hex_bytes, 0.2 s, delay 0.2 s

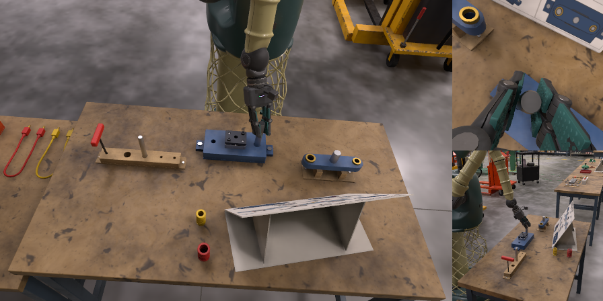R 160 761 682, 17 84 -51, -94 0 -33, 21. Camera 1744, 4 79 61, 100 -6 0

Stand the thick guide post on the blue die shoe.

7E47F6831800800800FFF
